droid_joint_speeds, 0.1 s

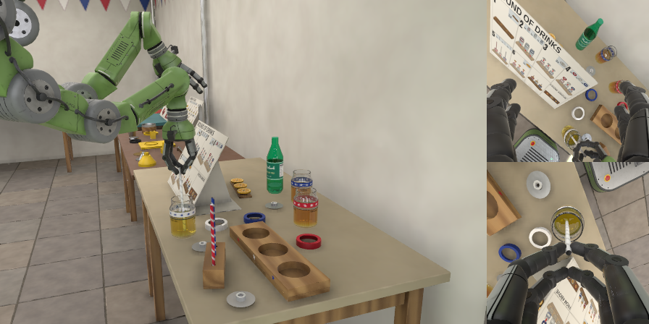R joints -42 27 27 54 135 130 19, 491 179 210, 4 8 -100, -91 41 0, 3, tips 18 -8 147, 18 10 147, -18 6 145, -18 -6 145. L joints 24 -8 75 72 133 137 -119, 551 382 415, 51 13 -85, 63 -73 26, 126, tips 18 74 147, 18 -74 147, -18 -74 147, -18 74 147. Torso joints 834. Base. Camera 274 -1035 543, 31 92 -25, 95 -33 -1

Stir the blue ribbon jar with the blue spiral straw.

[0.00, -0.02, 0.01, 0.01, -0.01, 0.01, -0.01, 1.00, 0.000, 0.000, 0.000, 0.000, 0.000, 0.000, 0.000, 0.000, 0.000, 0.000, 0.000, 0.000, -0.01, -0.01, 0.01, 0.01, -0.01, 0.01, 0.00, 0.00, 0.000, 0.000, 0.000, 0.000, 0.000, 0.000, 0.000, 0.000, 0.000, 0.000, 0.000, 0.000, 0.000, 0.000, 0.000, 0.00]
